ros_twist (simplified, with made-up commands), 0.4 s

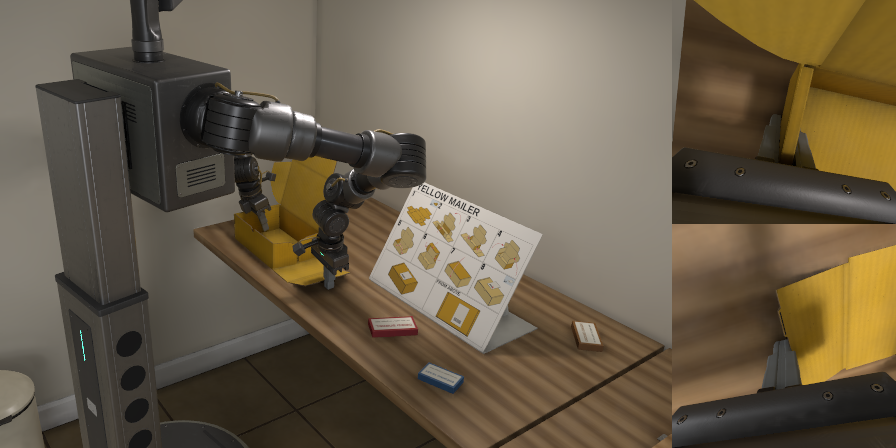R 421 -179 19, 13 12 -98, 19 97 15, 0. L 521 218 24, 32 -3 -95, -20 -98 -4, 11. Base. Camera -686 -1290 887, 65 64 -41, 71 -70 3

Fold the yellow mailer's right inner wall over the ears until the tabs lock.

right_twist: {linear: {x: 0.005, y: 0.036, z: 0.062}, angular: {x: 0.59, y: -0.23, z: -0.03}}
right_gripper: {position: 0.000}
left_twist: {linear: {x: 0.000, y: 0.000, z: 0.000}, angular: {x: 0.00, y: 0.00, z: 0.00}}
left_gripper: {position: 0.009}
cmd_vel: {linear: {x: 0.000, y: 0.000}, angular: {z: 0.000}}
